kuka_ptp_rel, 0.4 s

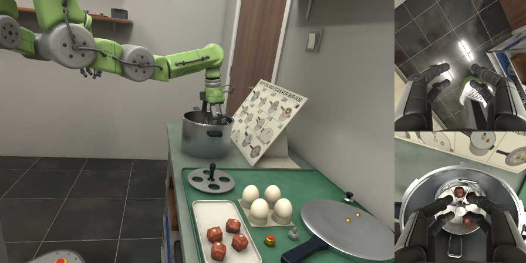R joints 6 10 56 36 140 114 -112, 619 -266 110, 14 -6 -99, -37 -93 0, 26, tips 18 -20 147, 18 22 146, -18 19 145, -18 -20 146. L joints 33 -18 81 55 133 135 -153, 465 436 193, 19 7 -98, 33 -94 0, 40, tips 18 28 147, 18 -28 146, -18 -28 146, -18 28 146. Torso joints 788. Base. Camera -147 -869 409, 70 63 -33, 69 -72 10

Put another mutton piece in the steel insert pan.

R: PTP_REL {A1 0.82, A2 -1.77, A3 6.72, A4 0.63, A5 -7.03, A6 10.18, A7 3.93}
R: GRIP(28.8)
R: SET_middle({middle_x 0.0, middle_y 1.2, middle_z 0.8})
R: SET_ring({ring_x 0.0, ring_y -1.5, ring_z 0.0})
L: PTP_REL {A1 -0.03, A2 0.08, A3 -0.05, A4 -0.06, A5 -0.01, A6 -0.01, A7 0.04}
L: GRIP(40.2)
